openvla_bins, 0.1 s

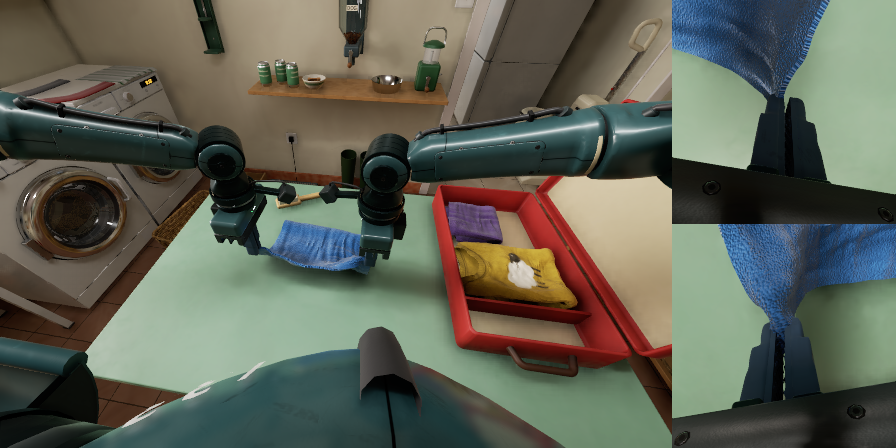R 66 65 483, -1 69 72, 15 -71 69, 4. L -165 47 506, 0 71 71, -16 70 -70, 2. Base. Head 9 46. Camera 507, 0 -70 -72

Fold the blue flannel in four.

127 136 128 128 128 128 8 127 136 128 128 128 128 0 128 128 128 128 128
